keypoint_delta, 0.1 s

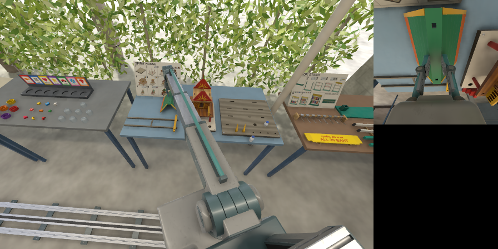R -137 809 942, 0 100 0, 100 0 -7, 26. Base. Camera 909, 0 79 61, 100 0 0

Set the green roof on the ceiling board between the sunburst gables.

R500496500526499498474499502 B500500500
